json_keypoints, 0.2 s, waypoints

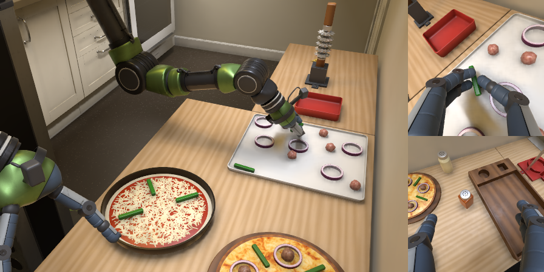R 472 -453 1027, 58 -35 -74, -42 -90 10, 126, tips 0 -75 146, 12 74 147, -12 74 147. L 709 259 846, 36 64 -68, 63 -70 -32, 4, tips 0 11 144, 12 -9 146, -12 -12 146. Base. Camera 741 -688 1439, -26 78 -57, 95 32 0
{"right": {"points": [402.9, -411.4, 1115.4, 502.6, -386.9, 1019.5, 441.8, -519.0, 1033.9], "thumb": [0.0, -74.9, 145.6], "index": [11.5, 73.7, 146.7], "middle": [-11.5, 73.6, 146.7]}, "left": {"points": [665.2, 182.6, 927.7, 716.3, 250.4, 842.1, 701.0, 267.4, 849.8], "thumb": [0.0, 10.6, 144.0], "index": [11.5, -9.0, 145.7], "middle": [-11.5, -12.3, 145.9]}, "base": [0.0, 0.0, 0.000]}

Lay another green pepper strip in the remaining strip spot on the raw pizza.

{"right": {"points": [403.1, -412.0, 1116.0, 502.9, -387.5, 1020.2, 442.0, -519.6, 1034.5]}, "left": {"points": [614.4, 142.7, 944.5, 684.3, 191.0, 859.0, 675.7, 211.2, 866.5], "thumb": [0.0, 10.7, 143.8], "index": [11.5, -9.5, 144.9], "middle": [-11.5, -11.0, 145.4]}, "base": [0.0, 0.0, -0.001]}
